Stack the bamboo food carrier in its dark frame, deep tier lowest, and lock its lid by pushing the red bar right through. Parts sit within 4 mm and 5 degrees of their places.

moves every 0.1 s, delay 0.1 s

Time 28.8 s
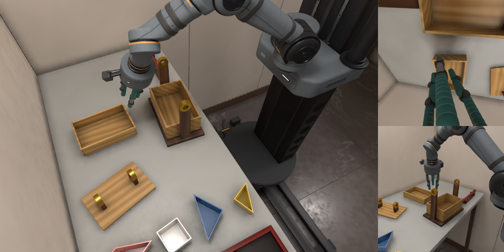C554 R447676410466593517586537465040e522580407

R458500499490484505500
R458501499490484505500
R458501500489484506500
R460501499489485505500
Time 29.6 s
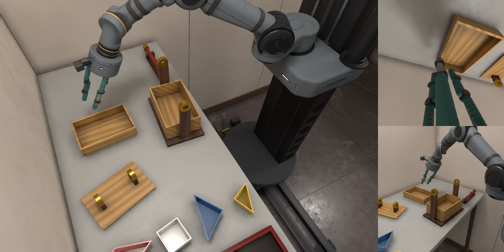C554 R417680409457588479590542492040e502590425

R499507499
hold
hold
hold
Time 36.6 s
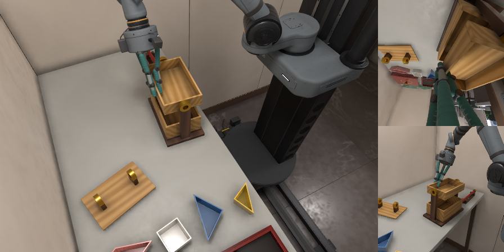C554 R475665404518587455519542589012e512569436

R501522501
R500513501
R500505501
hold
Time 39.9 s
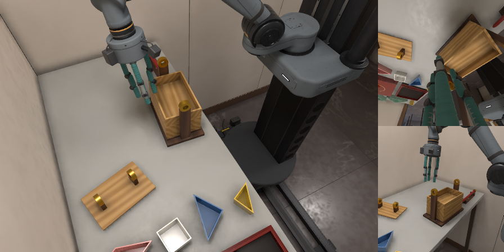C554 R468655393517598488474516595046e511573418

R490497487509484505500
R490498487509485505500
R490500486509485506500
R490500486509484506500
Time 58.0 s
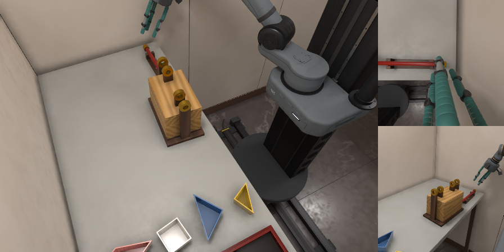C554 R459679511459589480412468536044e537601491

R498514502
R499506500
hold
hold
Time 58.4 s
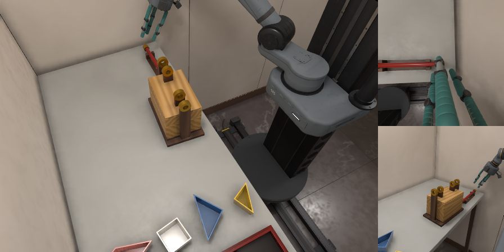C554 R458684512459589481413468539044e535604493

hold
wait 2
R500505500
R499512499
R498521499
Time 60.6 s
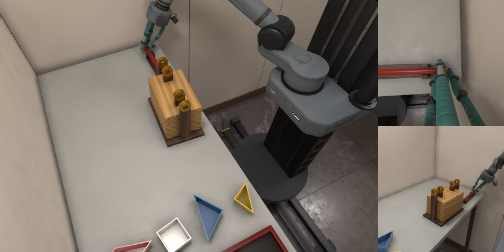C554 R454701511458589481414468538029e530612494

R500495499
R500488499
R500478500
R500468500
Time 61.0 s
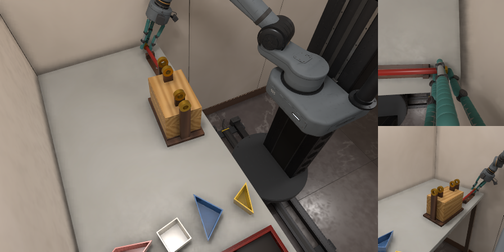C554 R454697510458589481414468538029e530610494

R500458498
R499451495499501499500
R499448493499503499500
R499450492500504500500
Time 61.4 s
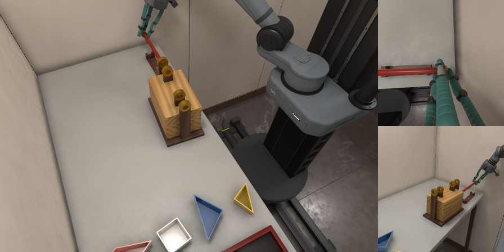C554 R454678509458589481414468540029e533604491

R500456492500504500500
R500465493
R500482496499502500500
R499497497
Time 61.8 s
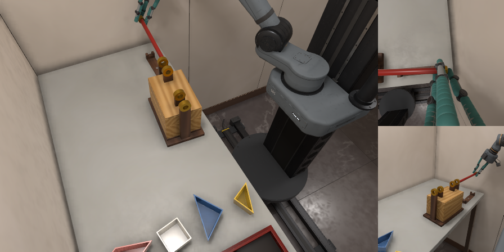C554 R454661506457589484416468544029e535599486

hold
R500501500
hold
hold
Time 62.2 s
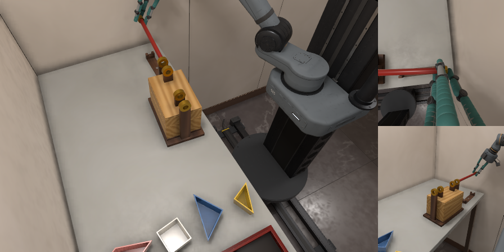C554 R454661506457589484417468545029e535598485

hold
R501499498
R502499497500501499500
R503500496
R503500495
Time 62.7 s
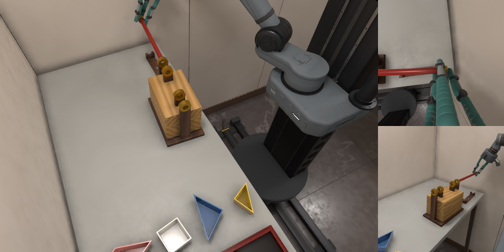C554 R455661505457589484417468546029e536597484

R503500495
R503499496
R502500495
R502500495
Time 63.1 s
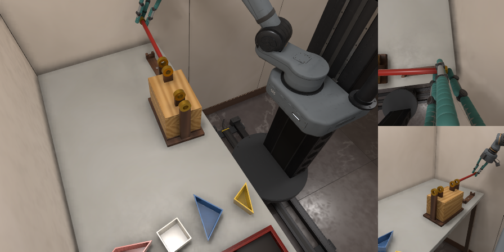C554 R456661503457589484417468546029e537595483

R502500494
R502499495
R502500496
R501500497
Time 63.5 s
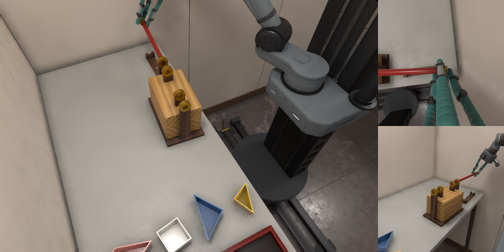C554 R457661501457589484417468546029e538594482

R501500498
hold
hold
hold
R501500496
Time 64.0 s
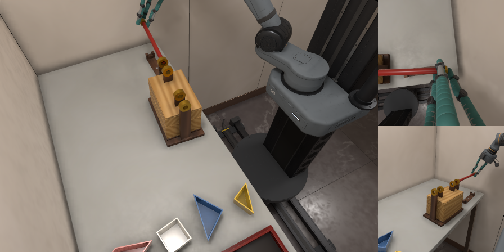C554 R457661500457589484417468546029e539593481

R503501492
R506500486
R508500481
R509500476500501500500
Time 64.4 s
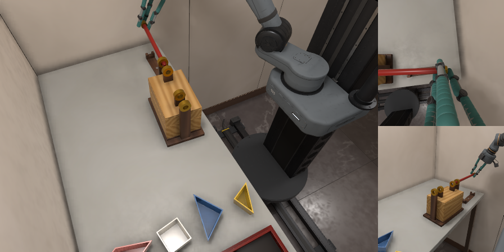C554 R459661496457589484417468546029e541591479

R510500472e516487486
R512500471e516488486
R512500472
R511500471
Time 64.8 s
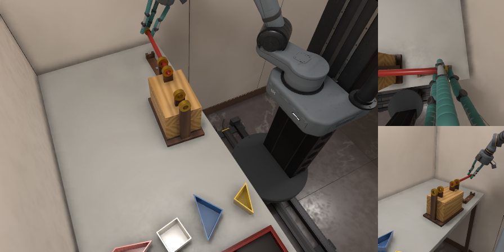C554 R464661482456589485418467547029e549584471

R511500471
R511500472
R511501472
R511501471
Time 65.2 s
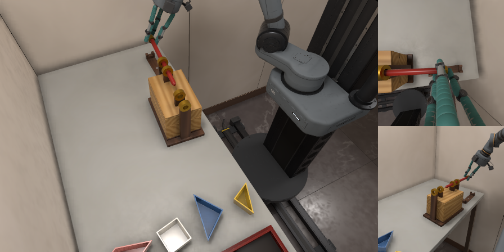C554 R468661470456589485418468547029e555580464

R511501471500499500540
R510500474501498500540
R509500477501497500540
R507500482502495500539
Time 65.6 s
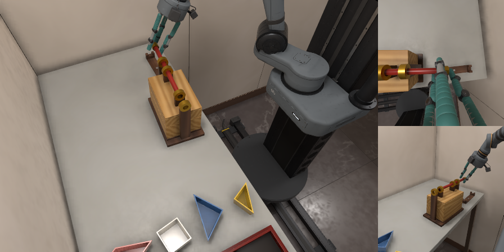C554 R472661460456588485417467545041e559578459

R506500486503493500500
R505500487504492501500
R505500487504491501500
R505500488504491501500
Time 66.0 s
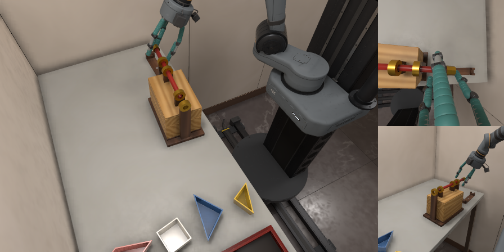C554 R475661453456589485414463535076e562577456

R505500489504492501500
R504500488503492501500
R505500487503493501500
R505500486502496500500
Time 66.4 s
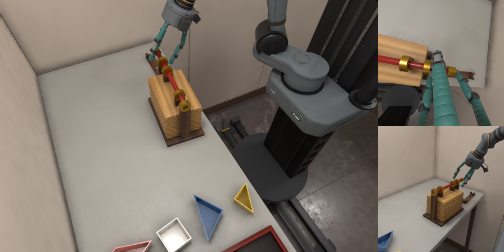C554 R477661448457589484411460522076e564577455

R505500485
R506500485
R506500485
R505500487
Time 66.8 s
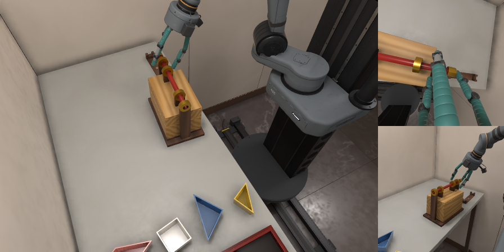C554 R479661441457589485410460519076e567576452

R504501490
R502500495
hold
hold
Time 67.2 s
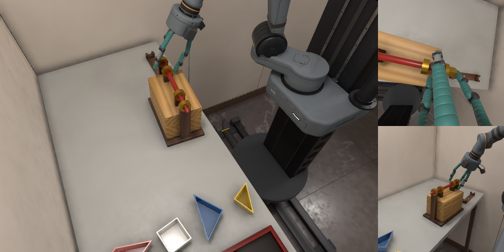C554 R481661438457589485410460519076e568576450

hold
R502496501500500500524
R504490503
R508480506
R510471507
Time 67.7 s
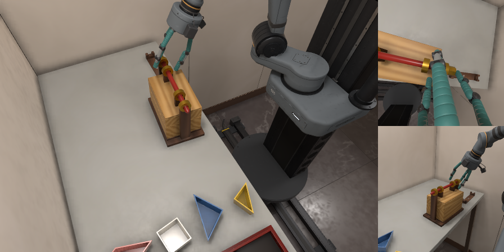C554 R481659438457589485410460519083e570576451

R511461507
R511455506
R509457504
R506464502
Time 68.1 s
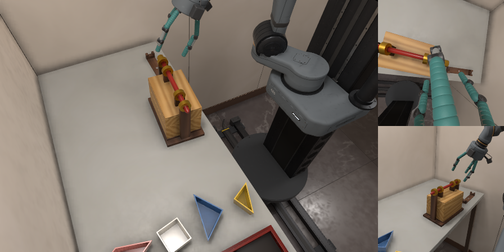C554 R486643441457589485411460519100e578576452

R503476501
R502486501
R501494501
R500498500
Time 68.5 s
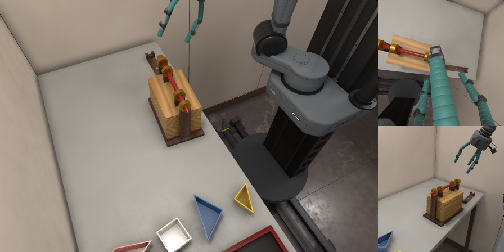C554 R489631442457589485410460519100e579576452

R500500500500499500500
hold
R500500500
hold
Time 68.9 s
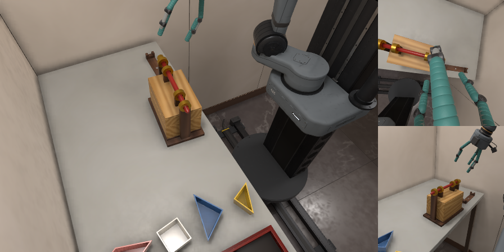C554 R489631442457589484410460519100e579576452

hold
hold
hold
hold
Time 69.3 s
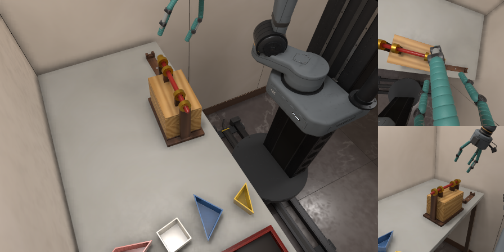C554 R489631442457589484410460519100e579576452

hold
hold
hold
hold
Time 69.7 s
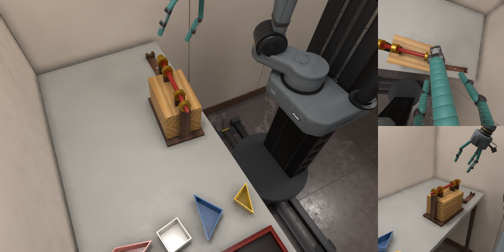C554 R489631442457589484410460519100e579576452

done
